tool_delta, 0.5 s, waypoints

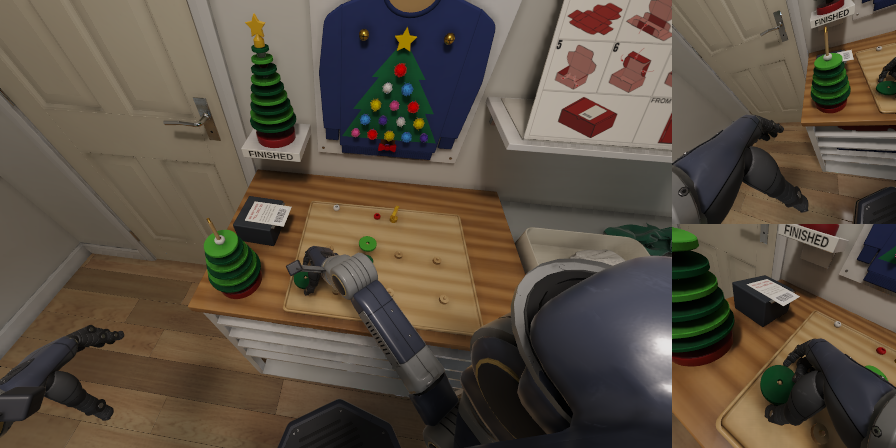R -75 629 350, -39 92 -5, -13 0 99, 44, tips 15 5 124, 15 86 125, 7 43 74, -10 40 66, -21 39 59. L -363 488 100, 24 97 9, 37 0 -93, 96, tips 15 12 123, 21 -106 124, 4 -106 125, -13 -107 122, -28 -104 102. Base. Head -22 50. Camera 655, 0 77 64, 100 0 0

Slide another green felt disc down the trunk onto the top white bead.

R500500499500500500479t500508500i500490500m500500499r500500499l500500500 L500500500500501500500 B500500500
